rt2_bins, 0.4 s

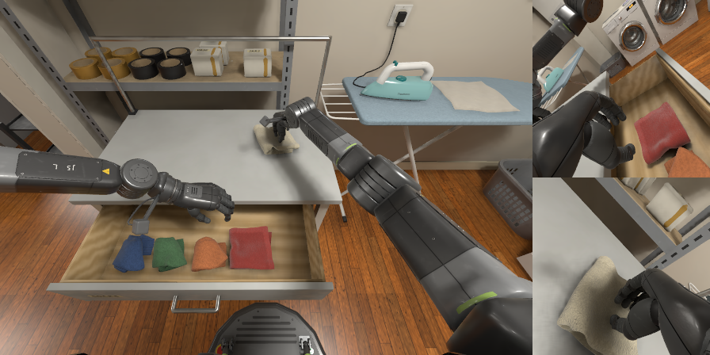R 722 -49 858, 11 3 -99, 95 28 11, 18, tips 15 30 124, 21 64 126, 4 64 125, -12 64 122, -27 66 109. L 366 137 867, 2 -17 -98, -12 98 -17, 40, tips 15 -20 124, 21 -74 125, 4 -75 125, -13 -74 122, -28 -76 109. Base. Head 0 49. Camera 89 2 1384, 63 0 -78, 0 -100 0

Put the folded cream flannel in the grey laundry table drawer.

0 129 128 117 128 130 128 208 128 128 128 128 128 128 128 128 128 128 128 128 128 128 128 128 128 128 128 128 128 149 128 128 128 128 128 128 128 128 128 128 128 128 128 128 128 128 128 128 128 128
